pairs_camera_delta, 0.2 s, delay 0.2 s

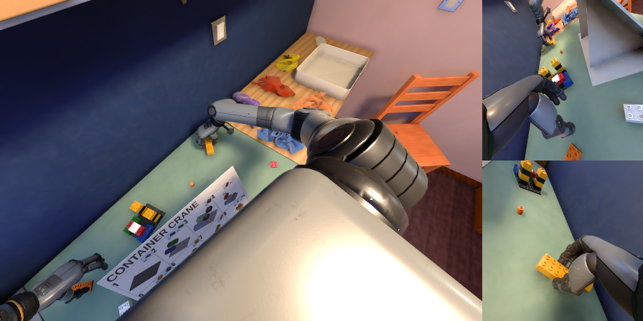R -159 -81 852, -2 50 86, -97 20 -13, 27, tips 17 24 124, 25 68 125, 6 68 125, -13 40 60. L -456 361 533, 0 51 86, -39 79 -47, 50, tips 17 -13 124, 27 -80 125, 6 -80 124, -13 -40 66. Base. Camera 737, 0 -51 -86

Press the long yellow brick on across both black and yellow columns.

R: position x=-17 y=+0 z=-51 rotation rx=-0.4 ry=-4.3 rz=-7.1 grip=-15 thumb thumb_x=+1 thumb_y=+10 thumb_z=-2 index index_x=+0 index_y=-5 index_z=-1 middle middle_x=+0 middle_y=-5 middle_z=-2 ring ring_x=+0 ring_y=+2 ring_z=-4 | L: position x=+0 y=+0 z=+0 thumb thumb_x=+0 thumb_y=+0 thumb_z=+0 index index_x=+0 index_y=+0 index_z=+0 middle middle_x=+0 middle_y=+0 middle_z=+0 ring ring_x=+0 ring_y=+0 ring_z=+0 | base forward=+0 left=+0 turn_left=+0.0
